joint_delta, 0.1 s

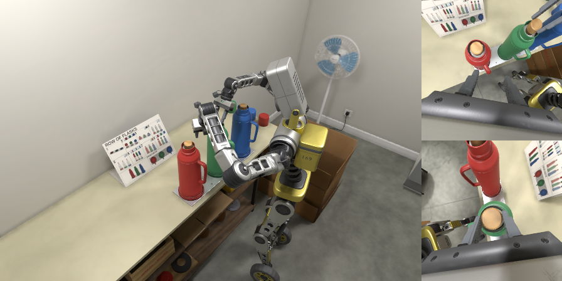R joints 104 34 -83 101 -73 72 -4, 444 -15 1185, 14 48 -87, 96 -27 0, 44. L joints 140 63 -105 104 -58 88 -6, 406 244 1279, 26 -32 -91, -77 -64 0, 55. Torso joints 483. Base. Camera -70 1161 2106, 33 -69 -64, -90 -43 0

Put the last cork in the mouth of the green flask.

R495502498505495495501490 B500500500
